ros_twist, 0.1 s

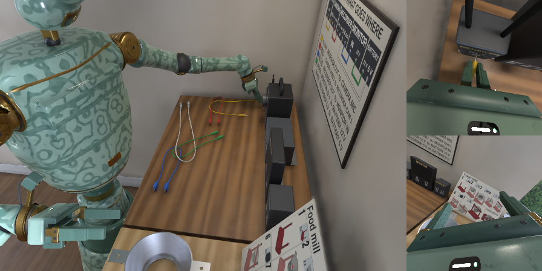R 418 -272 1167, 87 49 -9, 44 -65 62, 110. L 416 732 893, 46 14 -88, 31 -95 0, 11. Base. Camera 744 -469 1632, -38 69 -62, 89 46 -3

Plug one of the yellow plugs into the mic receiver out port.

right_twist: {linear: {x: 0.000, y: 0.000, z: 0.000}, angular: {x: 0.00, y: 0.00, z: 0.00}}
right_gripper: {position: 0.110}
left_twist: {linear: {x: 0.040, y: 0.011, z: -0.002}, angular: {x: 0.00, y: 0.00, z: 0.00}}
left_gripper: {position: 0.000}
cmd_vel: {linear: {x: 0.000, y: 0.000}, angular: {z: 0.00}}
